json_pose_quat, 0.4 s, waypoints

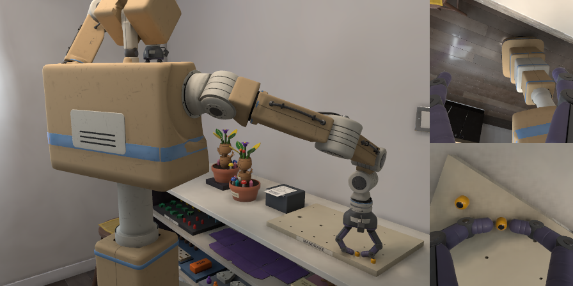R 320 -573 17, 0 0 -100, -14 99 0, 18, tips 0 -18 130, 0 17 130. L 403 244 505, 0 0 -100, 0 -100 0, 126, tips 0 75 146, 0 -74 147. Base. Camera -736 -706 565, 84 50 -20, 51 -86 -1
{"right": {"position": [0.320, -0.573, 0.017], "rotation": [0.000, -0.069, 0.998, -0.001], "gripper": 0.018, "thumb": [0.000, -0.018, 0.130], "index": [0.000, 0.017, 0.130]}, "left": {"position": [0.403, 0.244, 0.505], "rotation": [0.001, -1.000, 0.000, 0.001], "gripper": 0.126, "thumb": [0.000, 0.075, 0.146], "index": [0.000, -0.074, 0.147]}, "base": [0.000, 0.000, 0.000]}

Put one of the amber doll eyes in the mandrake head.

{"right": {"position": [0.321, -0.574, 0.017], "gripper": 0.000, "thumb": [0.000, -0.013, 0.128], "index": [0.000, 0.010, 0.129]}, "left": {"rotation": [0.000, -1.000, 0.000, 0.000]}, "base": [0.000, 0.000, -0.001]}
